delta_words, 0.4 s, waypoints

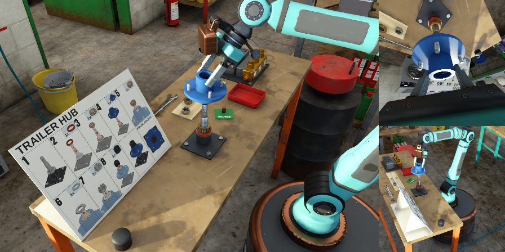R 45 511 814, -57 80 -19, 31 0 -95, 58. Base. Camera 1644, 0 65 76, 100 1 0

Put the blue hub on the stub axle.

R right 1 down 70 tipright 1 close 10 B500500500
